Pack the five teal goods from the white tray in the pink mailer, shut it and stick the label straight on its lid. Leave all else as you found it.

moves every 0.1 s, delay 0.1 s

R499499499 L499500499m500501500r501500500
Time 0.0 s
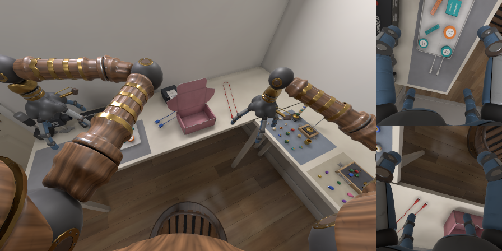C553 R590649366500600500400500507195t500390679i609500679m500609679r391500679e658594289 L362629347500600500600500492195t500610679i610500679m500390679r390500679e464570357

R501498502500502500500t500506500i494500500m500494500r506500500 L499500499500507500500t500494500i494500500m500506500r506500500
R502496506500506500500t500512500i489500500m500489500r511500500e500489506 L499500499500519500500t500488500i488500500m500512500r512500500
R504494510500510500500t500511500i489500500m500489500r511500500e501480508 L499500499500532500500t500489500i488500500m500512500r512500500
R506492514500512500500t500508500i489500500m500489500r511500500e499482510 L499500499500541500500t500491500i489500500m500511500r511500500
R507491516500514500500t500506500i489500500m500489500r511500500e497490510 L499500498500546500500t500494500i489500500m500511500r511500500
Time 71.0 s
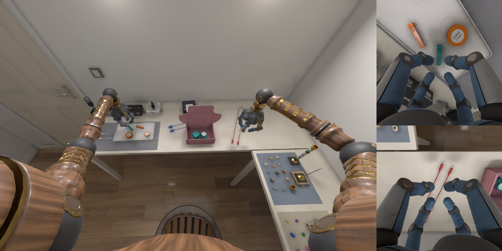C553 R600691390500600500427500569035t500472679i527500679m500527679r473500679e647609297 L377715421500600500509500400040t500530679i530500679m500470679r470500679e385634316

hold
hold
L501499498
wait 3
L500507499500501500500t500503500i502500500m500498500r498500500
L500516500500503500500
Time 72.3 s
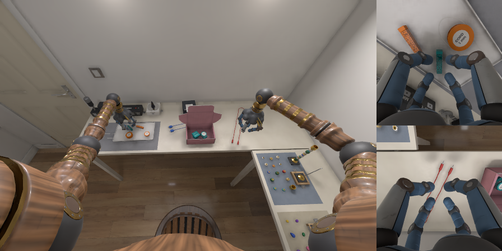C553 R600691390500600500427500569035t500472679i527500679m500527679r473500679e647609296 L377728421501600499503499400045t500532679i532500679m500468679r468500679e390634320

L501511498
L500506498
hold
hold
Lt500497500i497500500m500503500r503500500
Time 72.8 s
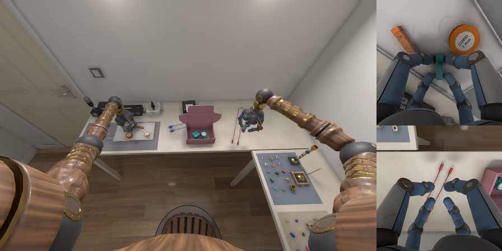C553 R600691390500600500427500569035t500472679i527500679m500527679r473500679e647609297 L377732421500600499504499400045t500532679i532500679m500468679r468500679e391635321

Lt500495500i495500500m500505500r505500500
Lt500494500i495500500
Lt500495500i494500500m500506500r505500500
Lt500495500i494500500m500506500r505500500
Lt500495500i494500500m500506500r505500500
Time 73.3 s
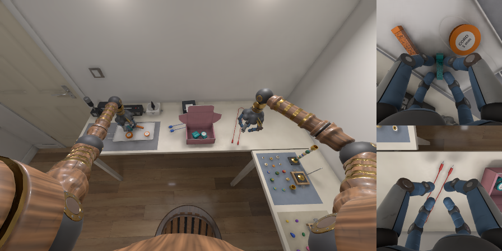C553 R600691390500600500427500569035t500472679i527500679m500527679r473500679e647609297 L377732421500600500504500400034t500526679i526500679m500472679r474500679e391635320

Lt500494500i494500500m500507500r505500500
Lt500494500i497500500m500507499r506500500
Lt500500499i499501499m500508499r506500500
Lt500497499i495501498m500505498r502500499
Lt500494497i490501496m500509496r506500497
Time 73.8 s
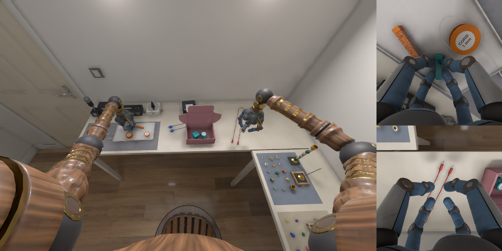C553 R600691390500600500427500569035t500472679i527500679m500527679r473500679e647609297 L377732421500600500504500400026t500522680i523499680m500476681r479501680e391635320

Lt500490496i486501494m500512493r510499494
Lt500490495i485501493m500514493r512499493
Li486502493
Li487504493m498512494
hold
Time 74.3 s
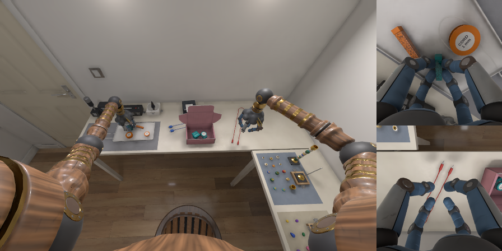C553 R600691390500600500427500569035t500472679i527500679m500527679r473500679e647609297 L377732421500600500504500400020t500519679i521497679m501479679r481501678e391635321

hold
L500488498
L500474498
L503462498i487505494m497511495r510497495e488496495
L509456496500502500500e488496495
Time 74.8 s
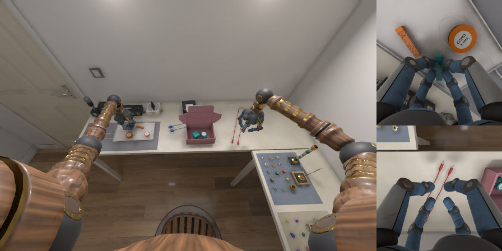C553 R600691390500600500427500569035t500472679i527500679m500527679r473500679e647609296 L377727421500600500504500400020t500519679i520498679m501479679r481502678e389635318

L522460492500504500500i487506494e493501493
L536469488500506500500
L546483485499507500500
L551494484499508500500i486507493m497510495r510496495
L553500484499509499500
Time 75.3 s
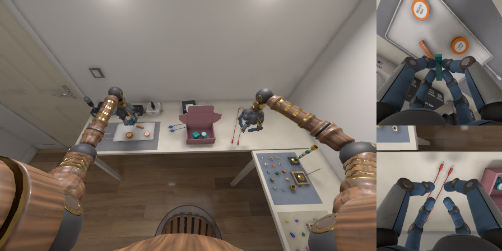C553 R600691390500600500427500569035t500472679i527500679m500527679r473500679e648609297 L391709417499600501496501400020t500519679i520498679m501479679r481501678e386640311

L552501484499509499500e513511497
L551500484499508500500e512509499
L551500483499508500500e514510499
L551500483500508499500e515509500
L551500483500508499500i486508493m496510495r510495495
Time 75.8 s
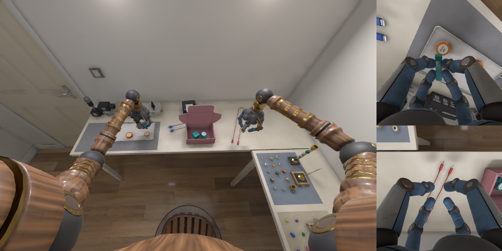C553 R600691390500600500427500569035t500472679i527500679m500527679r473500679e647609297 L419709408499600500479500402020t500519679i520498679m501479679r481501678e393648307

L550500484499509499500
L551501484499509499500
L550500484500508500500
L550500483500508500500e516503507
L550500483500508499500e515501509
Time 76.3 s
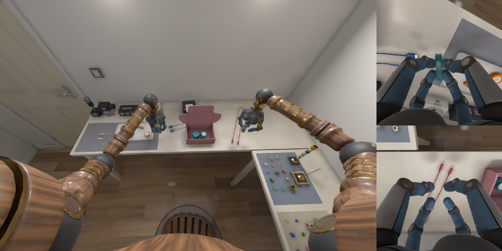C553 R600691390500600500427500569035t500472679i527500679m500527679r473500679e647609297 L450710399499600500463500407020t500519679i520498679m501479679r481501678e403653307

L550499484500508499500
L550499484500508499500
L550500486500509500500
L551500491500509500500
L551500498500508499500t501491495i486508492m495510495e525488524
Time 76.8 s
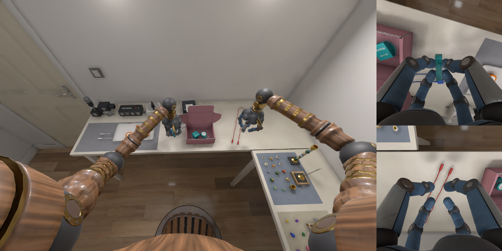C553 R600691390500600500427500569035t500472679i527500679m500527679r473500679e647609297 L479710391499600500448500415020t500519679i520498679m501479679r481501678e414654313

L551500506500508499500e528483529
L550499511500508499500e532482531
L548499512500508499500e534481529
L544499511500508499500
L534499509501506499500
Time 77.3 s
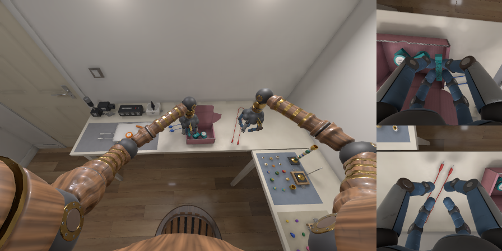C553 R600691390500600500427500569035t500472679i527500679m500527679r473500679e647609297 L504710395499600499437499422020t500519679i520498679m501479679r481501678e427646325

L522499505501504499500
L510498503t501491495m494509495r510494494
hold
hold
hold
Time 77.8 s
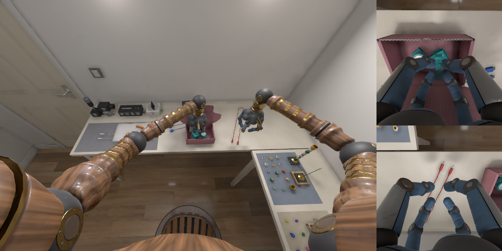C553 R600691390500600500427500569035t500472679i527500679m500527679r473500679e646609297 L515710398499600499432499427020t500519679i520498679m501479679r481501678e436642330

hold
hold
R500499498
L498499499
hold
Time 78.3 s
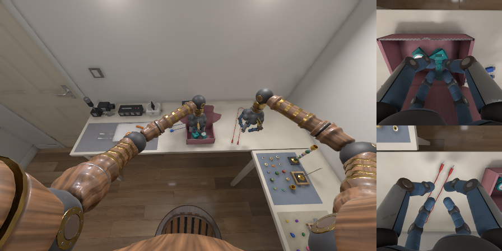C553 R600691390500600500427500569035t500472679i527500679m500527679r473500679e647609296 L515710398500600500432499427020t500519679i520498679m501479679r481501678e436642330

Lt501491496r510494495
Lt501491496
Lt501491496
L498504501t501491495
L497513506t501491495
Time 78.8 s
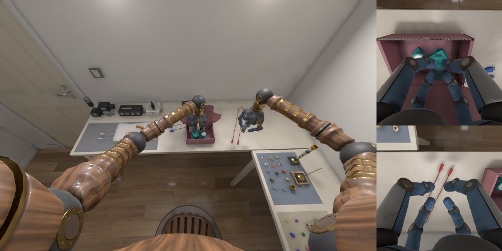C553 R600691390500600500427500569035t500472679i527500679m500527679r473500679e647609296 L515710398500600500432499427020t500519679i520498679m501479679r481501678e436642330

L497521508t501491495
L498525505t501491495
L499523501t501491496
L499516499t501491496
L499508499t501495498i493504497m497505498r505497498
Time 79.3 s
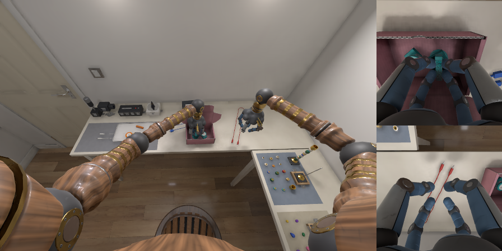C553 R600692389500600500427500569035t500472679i527500679m500527679r473500679e647609296 L514722401499600499432499427020t500519679i520498679m501479679r481501678e439643329

L499503499t500500499i499500500m500501500r501500500
Lt500501500i501500500m500499500r499500500
Lt500502500i502501500m500498500r498499500
Lt500502500i502501500m499498500
Lt500503500i503501500m499497500r497499500
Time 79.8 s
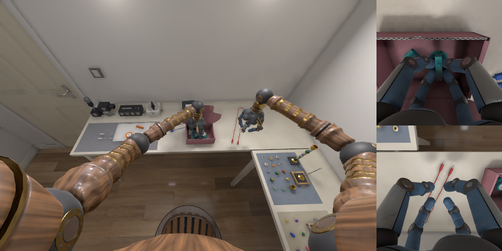C553 R600691390500600500427500569035t500472679i527500679m500527679r473500679e647609296 L515724401500600499432499427024t500521679i522497679m501477679r478502679e440643329

Lt500506500i506502500m499494500r494499500
Lt500506500i507503500m499493500r493499500
Lt500506499i506503500r496499500
Lt500502499i503501500m499497500r499499500
Lt500499500i500501500
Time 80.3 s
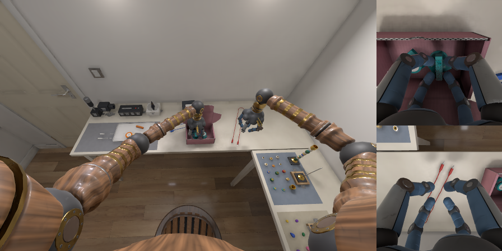C553 R600691390500600500427500569035t500472679i527500679m500527679r473500679e647609296 L515724401500600500432499427038t500529679i528500679m500471679r472500679e440643329

Li499500500m500502500
Li498499500
hold
hold
R497499501501496500500 L499487497m500501500e497495504
R494499504501492501500 L498474495e493494505
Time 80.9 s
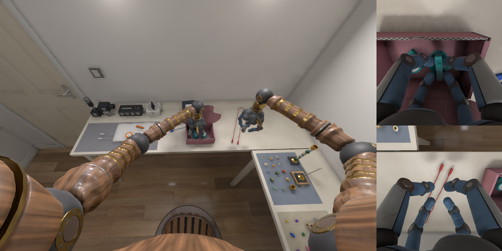C553 R600691390500600500427500569035t500472679i527500679m500527679r473500679e647609296 L515724401500600500432499427035t500527679i527500679m500472679r473500678e439643329

R492498506502489502500 L496464494500501499500e490494505
R490498508502487502500 L492460492500504499500t500501500i501500500r499500500
R490498509502485502500 L483465493501509499500
R489498510503484503500 L474474494502514498500m500499500
R489498510503484503500 L469485495502517497500
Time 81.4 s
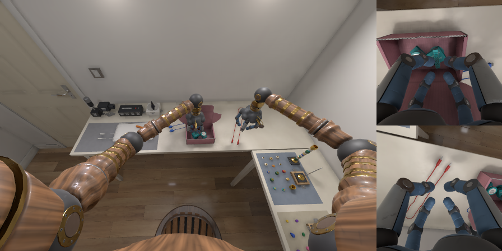C553 R596691394496600503412495548035t500472679i527500679m500527679r473500679e645608300 L510705398502600502425502434035t500528679i527500679m500473679r472500678e427643328

R489499510503484502500 L467492496502518498500
R490499510503485502500 L467494497502518498500
R490498510503485503500e493497510 L468494498502517497500e470499492
R490498510503484503500e493497511 L468494498503517497500
R490499510503484503500e492498511 L468494497503518498500
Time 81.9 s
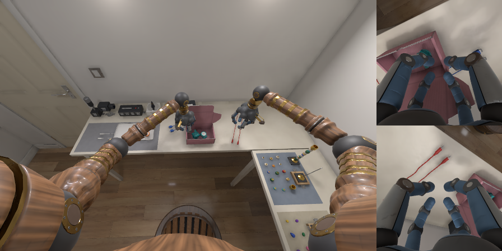C553 R591691400490599505403489522035t500472679i527500679m500527679r473500679e643607303 L495701397508600505409509459036t500528679i527500679m500472679r472500678e413645323

R490499509503484503500 L468494497502518498500
R490498510503484502500 L468494498502517497500
R490498510503484502500 L471494500503517497500
R489498510502485503500 L476494502503517498500
R490499510502485503500 L481494506502517498500
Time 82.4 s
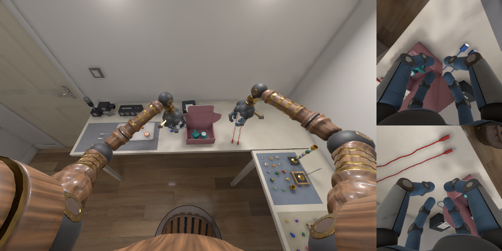C553 R586691406483598506402484491035t500472679i527500679m500527679r473500679e640607307 L478698397515599507401515493036t500528679i528500679m500472679r472500678e398644315

R490499510503484502500 L486494510502517497500
R490499510503484502500 L491494513503518497500
R490499510503485503500 L495493515503518497500
R490499510503485503500e487498513 L498493516503517497500
R491498510503484502500e486496515 L499493518503517497500
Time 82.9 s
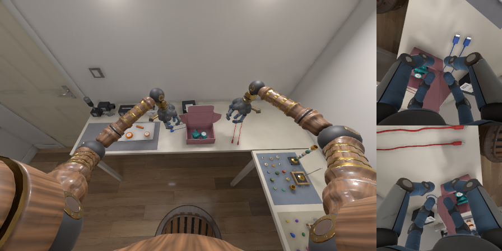C553 R580691413476597503411479459035t500472679i527500679m500527679r473500679e633606314 L472694404523597506407520530036t500528679i528500679m500472679r472500678e392637318

R491498510503484502500e484498516 L500494518503517497500
R490499510503485503500e483500515 L499494518504517497500
R490499509503486503500 L499494516504517497500
R492498508502487502500 L499494515503515498500
R494498506502489501500 L499495512502512498500e506485515
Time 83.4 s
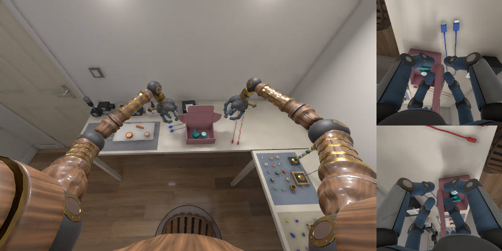C553 R574690419470596500429478434035t500472679i527500679m500527679r473500679e626605320 L472691414529596502423522560036t500528679i528500679m500472679r472500678e393630326

R495499504502493501500 L500496507502508499500
R498499500501497501500 L500498503501504499500
R499499498500499500500
hold
L499499498
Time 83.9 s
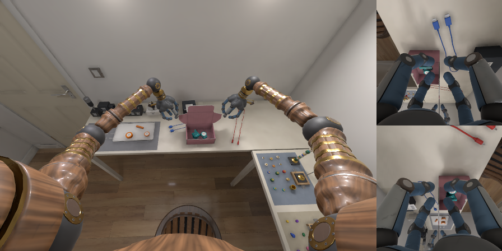C553 R573691420469595498436478427035t500472679i527500679m500527679r473500679e624605322 L472690417531595500431523568036t500528679i528500679m500472679r472500678e394627328

R498499499 L501499499
R490499499 L510499499
R480499498500501500500 L519500499
R473499498500502500500 L527500499
R471499498e487500508 L529499499
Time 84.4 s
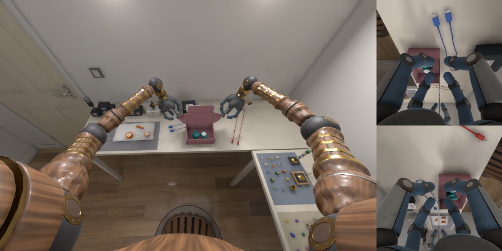C553 R568691420469595499435478427035t500472679i527500679m500527679r473500679e623606323 L477691417531595500430523568036t500528679i528500679m500472679r472500678e396628329

R474499498 L526498499
R481498499 L518498499
R490498498 L509499499
hold
hold
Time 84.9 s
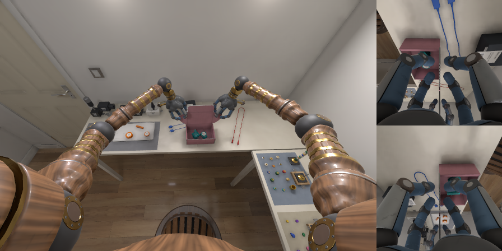C553 R557690420469595499434478428035t500472679i527500679m500527679r473500679e619606325 L488691417531595500430523568036t500528679i528500679m500472679r472500678e403627333

R500499499t500503500i498500500m500498500r502500500 Lt500497500i498500500m500503500r502500500
Rt500505500i495500500m500495500r505500500 Lt500495500i495500500m500505500r504500500
Rt500505500 Lt500495500m500505500
Rt500505500i495500500m500495500r505500500 Lt500495500i495500500m500506500r504500500
Rt500505500i495500500m500495500r505500500 Lt500495500i495500500m500506500r504500500
